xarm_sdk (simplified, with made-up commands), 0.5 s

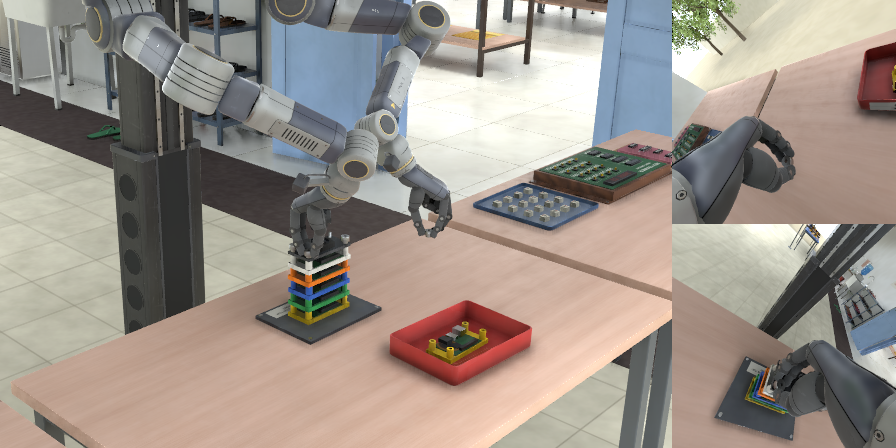R 407 -50 961, 0 0 -100, -99 13 0, 8, tips 14 34 124, 24 58 125, 6 57 125, -10 40 58, -21 40 53. L 437 267 918, 0 0 -100, -73 -68 0, 9, tips 15 -33 124, 24 -56 126, 6 -58 125, -10 -43 56, -22 -42 51. Base. Camera 1613 -1261 1686, -64 68 -37, 72 69 1
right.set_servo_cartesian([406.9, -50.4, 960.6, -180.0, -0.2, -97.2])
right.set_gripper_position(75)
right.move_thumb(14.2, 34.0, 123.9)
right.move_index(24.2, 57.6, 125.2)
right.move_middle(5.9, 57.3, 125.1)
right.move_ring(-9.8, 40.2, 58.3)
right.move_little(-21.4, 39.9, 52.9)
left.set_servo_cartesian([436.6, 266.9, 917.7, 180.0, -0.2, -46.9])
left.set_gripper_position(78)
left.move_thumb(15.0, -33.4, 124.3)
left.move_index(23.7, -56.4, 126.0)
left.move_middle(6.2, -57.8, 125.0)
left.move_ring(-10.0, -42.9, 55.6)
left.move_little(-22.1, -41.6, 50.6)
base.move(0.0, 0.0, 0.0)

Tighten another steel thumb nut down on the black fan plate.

right.set_servo_cartesian([406.8, -51.6, 961.3, -179.7, -0.1, -161.5])
right.set_gripper_position(0)
right.move_thumb(16.6, 46.1, 119.9)
right.move_index(23.0, 51.3, 123.7)
right.move_middle(5.7, 52.4, 123.1)
right.move_ring(-9.9, 41.0, 56.7)
right.move_little(-21.2, 40.6, 52.2)
left.set_servo_cartesian([436.4, 266.5, 918.0, 180.0, -0.2, -46.9])
left.set_gripper_position(0)
left.move_thumb(15.4, -45.8, 120.1)
left.move_index(22.5, -51.1, 124.2)
left.move_middle(5.9, -51.2, 122.2)
left.move_ring(-10.3, -42.6, 55.9)
left.move_little(-21.8, -41.6, 50.6)
base.move(0.1, 0.0, 0.0)
